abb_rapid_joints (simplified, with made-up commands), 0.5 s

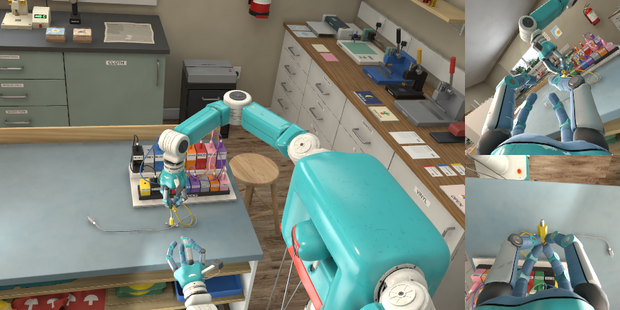R joints 54 80 -54 110 95 -82 84, 413 -363 146, -2 12 -99, 73 -67 -10, 6, tips 0 -12 122, 13 0 123, 0 8 120, -7 0 119. L joints 60 20 -83 81 -133 -33 -74, 419 -150 183, 8 -96 26, -100 -8 1, 30, tips 0 22 123, 22 0 123, 0 -22 123, -22 0 123. Torso joints 513. Base. Camera 623 744 1123, -27 -78 -56, -96 24 12
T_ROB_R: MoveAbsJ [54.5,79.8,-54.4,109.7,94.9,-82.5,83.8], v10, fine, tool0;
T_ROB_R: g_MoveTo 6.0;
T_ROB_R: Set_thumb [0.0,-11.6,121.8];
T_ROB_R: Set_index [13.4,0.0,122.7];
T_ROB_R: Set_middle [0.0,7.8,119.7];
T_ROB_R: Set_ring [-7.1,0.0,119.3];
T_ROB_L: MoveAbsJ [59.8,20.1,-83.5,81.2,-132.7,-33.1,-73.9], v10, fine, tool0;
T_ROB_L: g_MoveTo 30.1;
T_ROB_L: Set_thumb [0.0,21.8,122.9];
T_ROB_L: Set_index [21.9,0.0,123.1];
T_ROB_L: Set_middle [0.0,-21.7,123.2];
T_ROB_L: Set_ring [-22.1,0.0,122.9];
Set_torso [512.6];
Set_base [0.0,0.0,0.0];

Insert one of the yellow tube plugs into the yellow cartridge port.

T_ROB_R: MoveAbsJ [60.8,61.5,-60.7,88.3,82.7,-86.2,83.2], v300, fine, tool0;
T_ROB_R: g_MoveTo 0.0;
T_ROB_R: Set_thumb [0.0,-3.0,116.9];
T_ROB_R: Set_index [-2.4,0.0,113.7];
T_ROB_R: Set_middle [0.0,-1.4,114.2];
T_ROB_R: Set_ring [1.8,0.0,114.0];
T_ROB_L: Set_thumb [0.0,21.4,122.9];
T_ROB_L: Set_index [21.7,0.0,123.0];
T_ROB_L: Set_middle [0.0,-21.0,123.4];
T_ROB_L: Set_ring [-21.9,0.0,123.5];
Set_base [-0.1,0.0,0.0];
